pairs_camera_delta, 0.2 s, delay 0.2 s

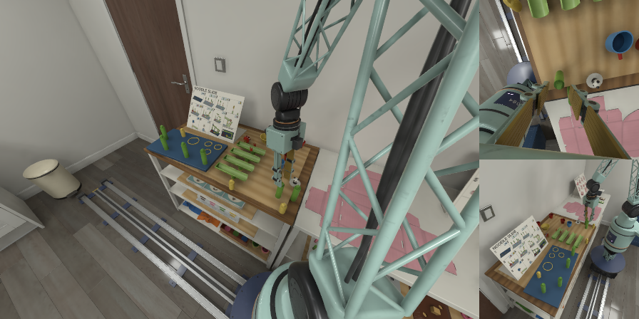R 185 78 681, 11 81 57, 78 -43 46, 50. Base. Head -20 43. Camera 666, 0 -73 -68

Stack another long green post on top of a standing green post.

position x=-1 y=+40 z=+36 rotation rx=-0.1 ry=+0.0 rz=-0.1 | base forward=+0 left=+0 turn_left=+0.0
